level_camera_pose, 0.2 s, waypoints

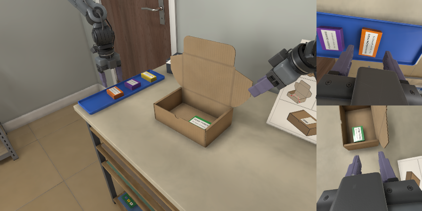R 249 342 551, -41 76 50, 71 -7 70, 40. L -247 486 919, 0 100 0, -80 0 -60, 67. Base. Camera 560, -5 57 82, 100 8 0
R562586388459576550571493570040 L438621480500600500420500440067 B500500500

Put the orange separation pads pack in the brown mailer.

L438626480500600500419500441067
